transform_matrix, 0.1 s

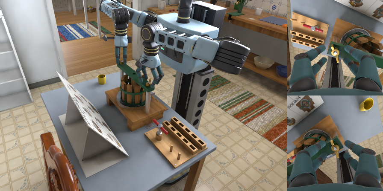R 339 -122 251, 0 0 -100, -52 -85 0, 45, tips 19 -30 131, 19 30 131, -19 30 131, -19 -30 131. L 338 128 250, 0 0 -100, 30 -95 0, 45, tips 19 30 131, 19 -31 131, -19 -30 131, -19 30 131. Base. Camera 807 749 734, -47 -66 -59, -83 56 4
right matrix: 0.851 -0.524 -0.002 0.339 -0.524 -0.851 0.004 -0.122 -0.004 -0.002 -1.000 0.251; gripper: 0.045; thumb: 0.019 -0.030 0.131; index: 0.019 0.030 0.131; middle: -0.019 0.030 0.131; ring: -0.019 -0.030 0.131
left matrix: 0.953 0.304 -0.001 0.338 0.304 -0.953 -0.001 0.128 -0.002 0.001 -1.000 0.250; gripper: 0.045; thumb: 0.019 0.030 0.131; index: 0.019 -0.031 0.131; middle: -0.019 -0.030 0.131; ring: -0.019 0.030 0.131
base: 0.000 0.000 0.000

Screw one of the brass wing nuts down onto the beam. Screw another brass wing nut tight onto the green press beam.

right matrix: 0.851 -0.525 -0.003 0.339 -0.525 -0.851 0.002 -0.122 -0.004 0.000 -1.000 0.251; gripper: 0.036; thumb: 0.019 -0.024 0.131; index: 0.019 0.025 0.131; middle: -0.019 0.025 0.131; ring: -0.019 -0.025 0.131
left matrix: 0.953 0.304 -0.002 0.338 0.304 -0.953 -0.003 0.128 -0.003 0.002 -1.000 0.250; gripper: 0.038; thumb: 0.019 0.026 0.131; index: 0.019 -0.026 0.131; middle: -0.019 -0.025 0.131; ring: -0.019 0.025 0.131
